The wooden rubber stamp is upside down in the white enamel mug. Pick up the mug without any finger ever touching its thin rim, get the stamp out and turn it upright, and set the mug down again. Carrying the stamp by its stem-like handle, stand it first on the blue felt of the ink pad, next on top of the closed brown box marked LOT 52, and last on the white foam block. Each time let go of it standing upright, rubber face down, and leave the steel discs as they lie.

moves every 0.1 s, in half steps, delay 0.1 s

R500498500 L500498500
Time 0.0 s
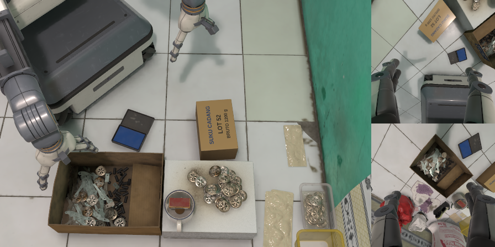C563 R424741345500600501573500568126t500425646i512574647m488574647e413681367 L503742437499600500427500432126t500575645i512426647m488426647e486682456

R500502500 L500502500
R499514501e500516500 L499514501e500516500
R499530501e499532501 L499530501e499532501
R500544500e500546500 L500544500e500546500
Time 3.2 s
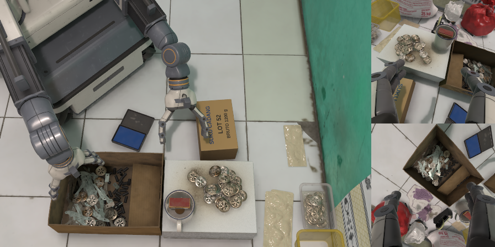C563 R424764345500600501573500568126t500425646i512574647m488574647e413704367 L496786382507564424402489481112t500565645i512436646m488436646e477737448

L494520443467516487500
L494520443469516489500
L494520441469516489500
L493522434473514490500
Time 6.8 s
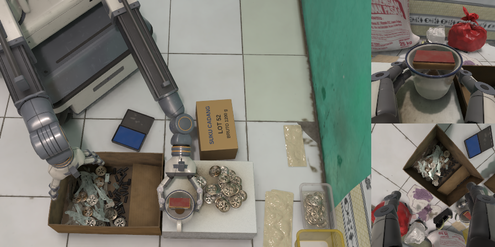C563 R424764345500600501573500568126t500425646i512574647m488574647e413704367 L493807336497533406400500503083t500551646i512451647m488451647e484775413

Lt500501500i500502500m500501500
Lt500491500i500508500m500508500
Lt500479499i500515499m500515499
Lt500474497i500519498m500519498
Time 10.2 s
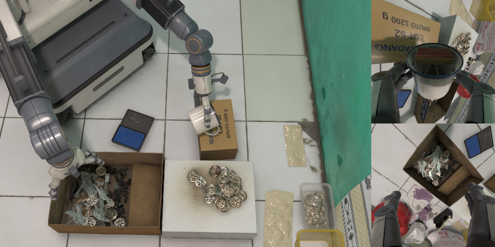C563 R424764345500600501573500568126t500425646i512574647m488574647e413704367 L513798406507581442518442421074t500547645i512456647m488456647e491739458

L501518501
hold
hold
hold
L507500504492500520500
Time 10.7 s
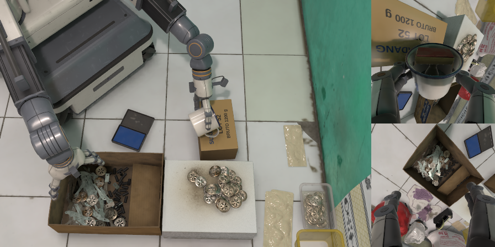C563 R424764345500600501573500568126t500425646i512574647m488574647e413704367 L513802406506582443519443420074t500547645i512456647m488456647e492743458

L516504510484500538500
L521502513482500547500
L520498511482502544500
L521496510482502541500
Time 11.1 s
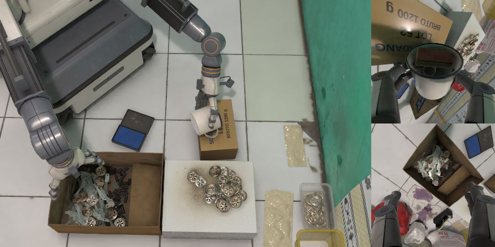C563 R424764345500600501573500568126t500425646i512574647m488574647e413704367 L515803408489576436532442426074t500547645i512456647m488456647e503747461

L521498510483500540500
L521500510484500538500
L520502508486500537500
L518504507486500534500
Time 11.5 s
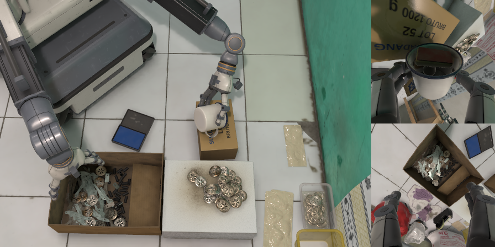C563 R424764345500600501573500568126t500425646i512574647m488574647e413704367 L519803410468560427549445433074t500547645i512456647m488456647e519756466

L518506507486500534500
L520504508487500533500
L517504508487502530500
L514504508489502528500
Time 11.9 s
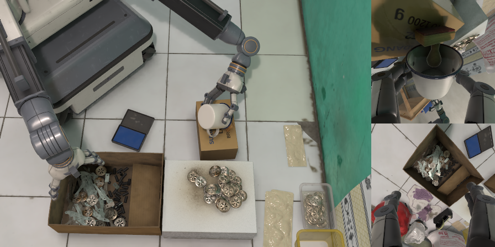C563 R424764345500600501573500568126t500425646i512574647m488574647e413704367 L523804411455543422563453438074t500547645i512456647m488456647e530766469

L513502504490500524500
L508500503492500520500
L504496501494500514500
L496490499497500508500
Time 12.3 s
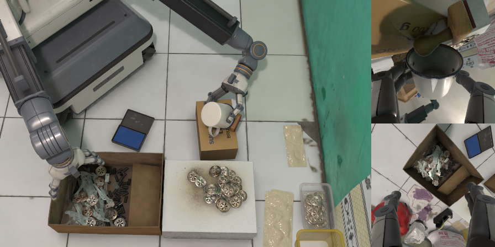C563 R424764345500600501573500568126t500425646i512574647m488574647e413704367 L525805412448528419570460441074t500547645i512456647m488456647e537775471

L487486496
L482482493
L480482492500500497500
L476484490501500493500
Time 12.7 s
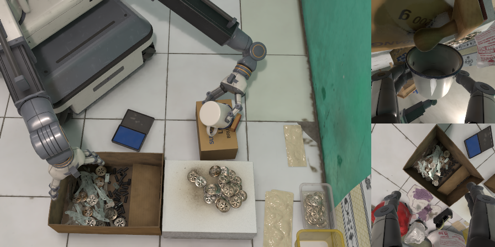C563 R424764345500600501573500568126t500425646i512574647m488574647e413704367 L523803411447525419572462442074t500547645i512456647m488456647e535775470

L470486487503500492500
L466488486504500490500
L466488489504500487500
L469486489504500487500
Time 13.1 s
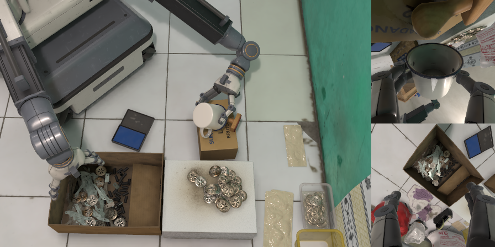C563 R424764345500600501573500568126t500425646i512574647m488574647e413704367 L517801409449530419569459441074t500547645i512456647m488456647e529770468

L473488490504500487500
L486492494
L494494497
hold
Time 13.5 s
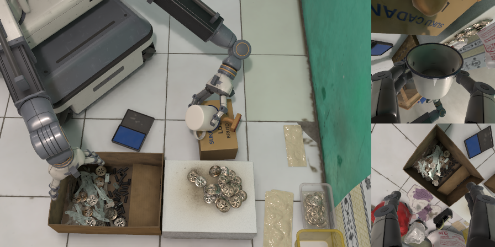C563 R424764345500600501573500568126t500425646i512574647m488574647e413704367 L512799407451536420566455440074t500547645i512456647m488456647e522765466

hold
hold
Rt500508500i500492500m500492500 L501482501
Rt500512500i500488500m500488500 L506470497500500497500
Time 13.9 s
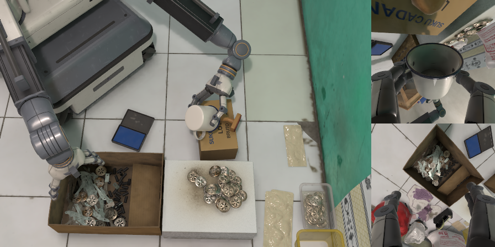C563 R424764345500600501573500568126t500425646i512574647m488574647e413704367 L512799407451536420566456439074t500547645i512456647m488456647e522765466

Rt500511500i500489500m500489500 L521462487500502489500
Rt500509499i500490499m500490499 L537462477497504477500
Rt500507500i500489500m500489500 L544466473496506462500
R501498501t500506500i500489500m500489500 L542474474494508449500
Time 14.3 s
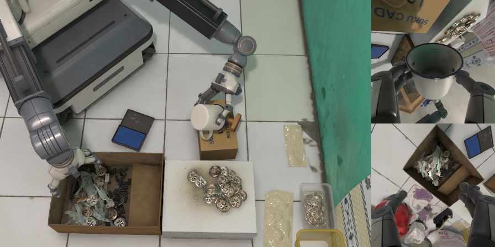C563 R424764345500600501573500568103t500439646i512559647m488559647e413704367 L517792403454541421559447439074t500547645i512456647m488456647e525758464

R511500508t500506500i500488500m500488500 L540478474494508443500
R524504521499500499500t500507500i500489500m500489500 L537480477493508442500
R545510540497498497500t500507500i500489500m500489500 L534482477494510441500
R562516554497498494500t500508500i500488500m500488500 L535484479494510441500
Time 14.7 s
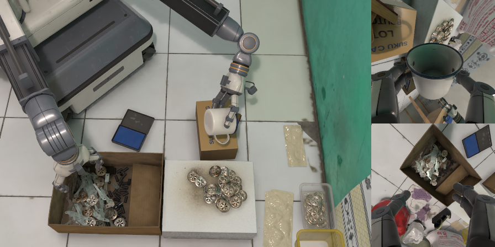C563 R428765348500600500573500568082t500447646i512545647m488545647e415705369 L526788398469554422528426438074t500547645i512456647m488456647e525748459

R578520566494496489500t500508500i500490500m500490500 L535484479493508442500
R586522572491494483500t500509500i500495500m500495500 L533484479491508441500
R588524576487492479500t500509500i500497500m500497500 L533486479493508439500
R589524578487492476500t500509500 L534486477494508441500
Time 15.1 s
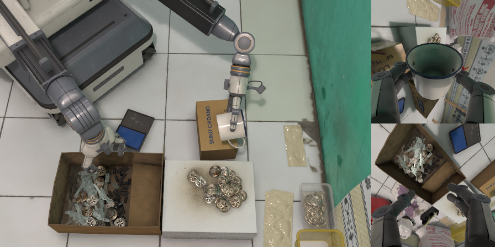C563 R445770362509599495571497571063t500456646i512536647m488536647e423709383 L534786393489560421488420441074t500547645i512456647m488456647e522742456

R589524578487492476500t500502499i500496499m500496499 L534484477493510442500
R591522576487490476500t500512498i500488498m500488498 L533484479493510442500
R588524576489490475500t500502500i500498500m500498500 L534486480493508442500
R588524576489492475500t500512498i500494499m500494499 L534488480494508441500
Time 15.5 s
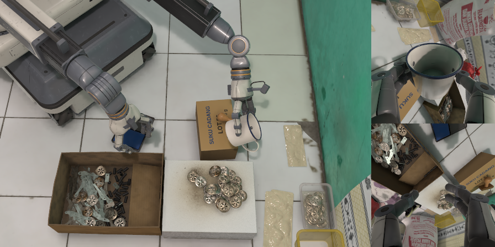C563 R465776378526596486565493576047t500465645i512529646m488529646e430715401 L542783388509557418451431447074t500547645i512456647m488456647e518741453

R588524576486492475500t500498501i500506501m500506501 L534486477494508441500
R591524576486490475500 L534486477493510442500
R591524576487490476500 L533488482493510445500
R589524575487492476500 L531490483494508446500
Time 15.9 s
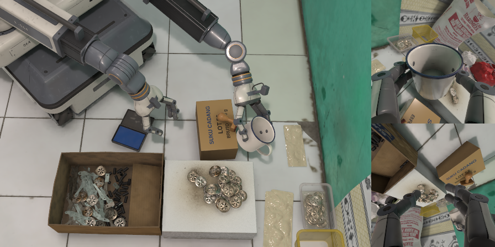C563 R485782394544588480559490580049t500466645i512532647m488532647e436723418 L550781383525545415423456454074t500547645i512456647m488456647e516745450

R589524575487492476500 L530488482494506449500
R589526575487490476500 L528490483494508452500
R589532572489490477500 L531488480494508455500
R586540566490494482500 L538486479494506458500
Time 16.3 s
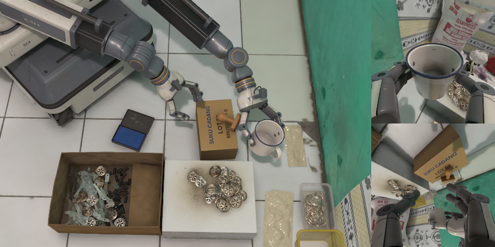C563 R505787410559577475551488585052t500465646i512534647m488534647e445732433 L557780379534531411409486460074t500547645i512456647m488456647e517750448

R572556547493496487500 L547484473496506465500
R552566527497496492500 L551484472497504472500
R530558510499498496500 L542484474497502483500
R514538500 L530488482
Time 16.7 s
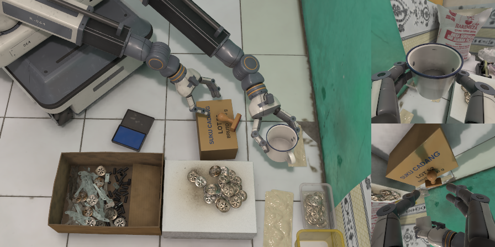C563 R518800419565571474548488587052t500465646i512534647m488534647e455746441 L567777374537521409407507463074t500547645i512456647m488456647e525755444

R506518497 L516492490
R501504499
R500498500
hold
hold
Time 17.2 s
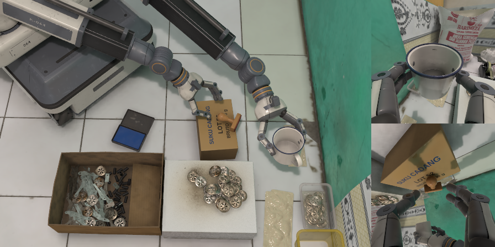C563 R520804419566571474548488587052t500465646i512534647m488534647e457751441 L570776372537520409407507464074t500547645i512456647m488456647e529755441

hold
hold
R499494499
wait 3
R504504499
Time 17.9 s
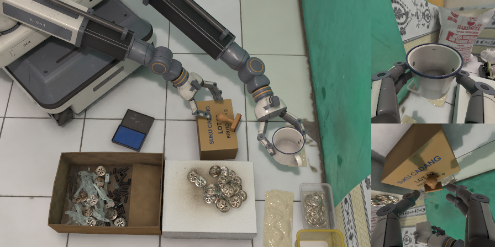C563 R520804419566571474548488587052t500465646i512534647m488534647e457751441 L570776372537520409407507464074t500547645i512456647m488456647e529755441

R510514496
R517524491
R521530487
R523532486
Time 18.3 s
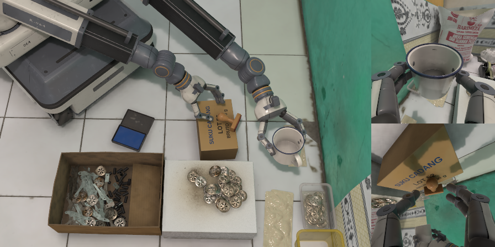C563 R522808417565571474548488587052t500465646i512534647m488534647e459754440 L570776372537520409407507464074t500547645i512456647m488456647e529755441

R523530489t500503500i500497500m500497500
R517522491500502500500t500506499i500496499m500496499
R510512496t500503500i500497500m500497500
R504504499t500506498i500495499m500495499
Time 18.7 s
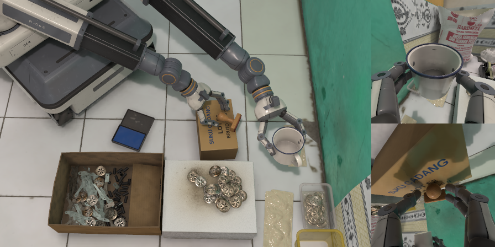C563 R527814415565571473549488586046t500468645i512531646m488531646e464760438 L570776372537520409407507464074t500547645i512456647m488456647e529755441

Rt500499500i500500501m500500501
Rt500504500i500497500m500497500
Rt500510501i500490501m500490501
Ri500488500m500488500
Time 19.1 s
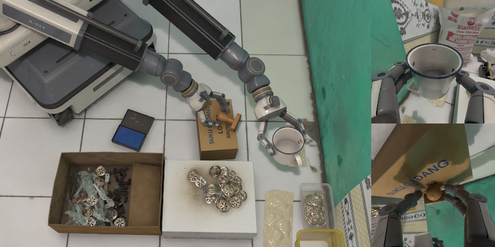C563 R527815415565571473549488586041t500471645i512529647m488529647e465760438 L570776372537520409407507464074t500547645i512456647m488456647e529755441

Rt500511500i500488500m500488500
Rt500504499i500497499m500497499
Rt500512495i500492497m500492497
Rt500520491i500485494m500486494
